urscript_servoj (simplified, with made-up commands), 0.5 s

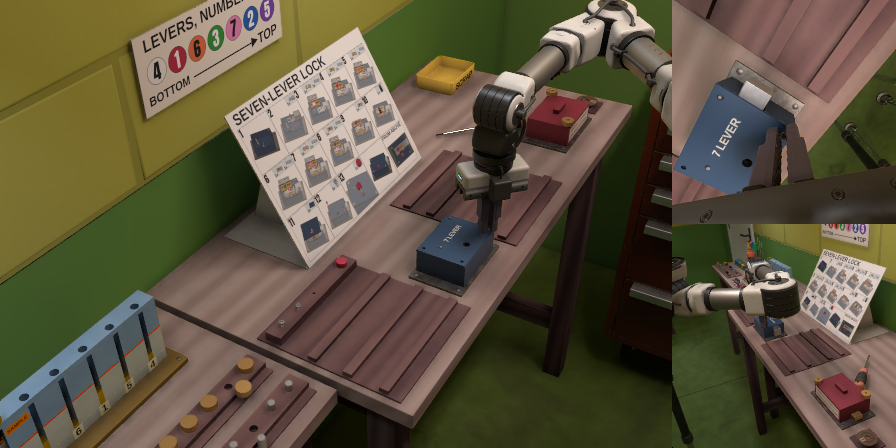R joints 45 93 -90 137 -87 88 -50, 538 133 53, 0 0 -100, -61 -79 0, 8. Torso joints 660. Base. Camera 15 1150 882, 52 -61 -59, -78 -63 -4
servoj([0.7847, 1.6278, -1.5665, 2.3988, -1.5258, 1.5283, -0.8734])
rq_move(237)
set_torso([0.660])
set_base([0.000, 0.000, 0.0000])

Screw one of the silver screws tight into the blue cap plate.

servoj([0.7823, 1.6558, -1.5818, 2.3968, -1.5149, 1.5003, 0.2859])
rq_move(254)
set_torso([0.662])
